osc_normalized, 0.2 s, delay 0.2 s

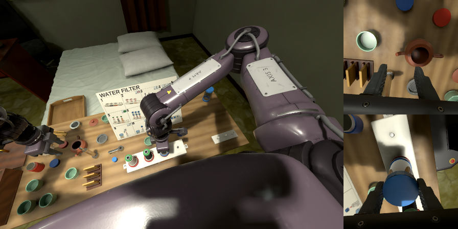R 310 -39 926, 0 0 -100, -99 16 0, 52. L 446 422 931, 0 0 -100, 100 0 0, 44. Base. Camera 121 -19 1483, 51 -17 -84, -31 -95 0

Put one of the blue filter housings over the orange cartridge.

[0.003, -0.001, -0.002, -0.001, -0.001, -0.663, 0.12, 0.000, 0.000, 0.000, 0.000, 0.000, 0.000, 0.19, 0.000, 0.000, 0.000]
